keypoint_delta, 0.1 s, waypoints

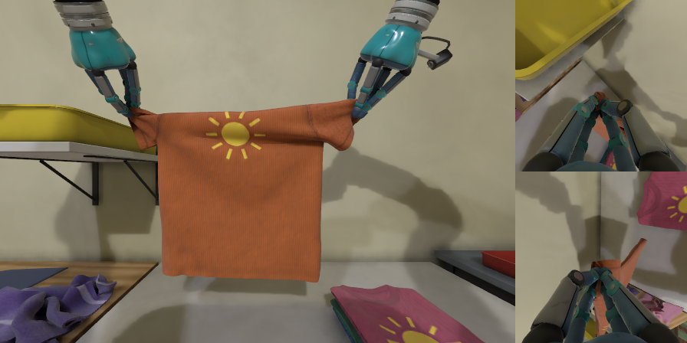R 193 -118 367, -25 80 54, -68 26 -69, 0, tips 0 -8 124, 6 0 128, 0 5 127, -10 0 126. L -249 -124 375, -2 71 70, -5 -70 71, 0, tips 0 3 122, 8 0 127, 0 -10 125, -6 0 127. Base. Head 0 0. Camera 309, 0 0 100, 100 0 0

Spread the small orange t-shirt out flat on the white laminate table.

R499504507498500499498500499t500530476i452500457m500453458r542500459 L499506506499499500496493507t500475480i455500458m500541461r545500457 B500500500 E501503
